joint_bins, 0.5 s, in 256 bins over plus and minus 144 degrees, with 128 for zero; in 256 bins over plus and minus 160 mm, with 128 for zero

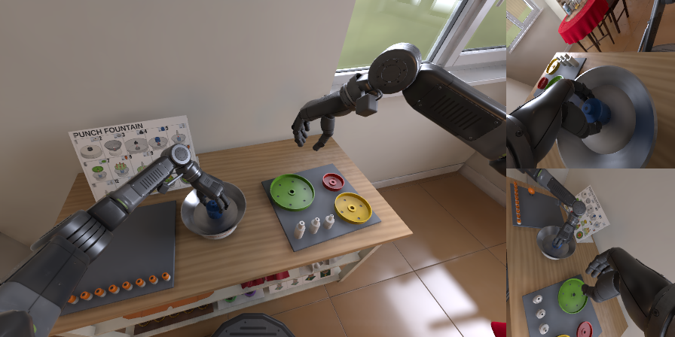R joints 85 48 -68 101 95 -71 -8, 476 -141 1132, 0 0 -100, 50 87 0, 23, tips 15 28 124, 21 65 125, 4 66 125, -12 66 121, -27 68 109. L joints 51 26 -53 63 89 -84 -87, 481 141 842, 0 0 -100, 34 94 0, 48, tips 15 -16 124, 24 -79 125, 6 -79 125, -10 -42 56, -22 -42 51. Torso joints 365. Base. Head 0 46. Camera 76 -1 1458, 69 0 -72, 0 -100 0

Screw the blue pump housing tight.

128 128 128 128 128 128 128 60 128 128 128 128 128 128 128 128 128 128 128 128 128 128 128 129 127 128 127 128 127 126 88 128 128 128 128 128 128 128 128 128 128 128 128 128 128 128 128 128 128 128 128 128
